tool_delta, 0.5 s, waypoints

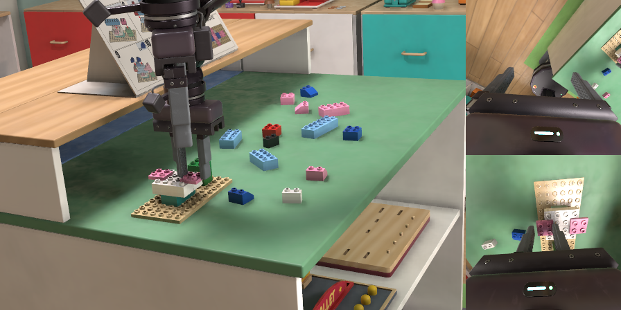R -103 455 1236, 0 100 0, -90 0 44, 34. L -85 273 915, 0 100 0, -8 0 100, 110. Base. Camera 519, -3 33 94, 100 8 0

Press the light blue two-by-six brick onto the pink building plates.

R448492477499500525540 L500500500 B500500500
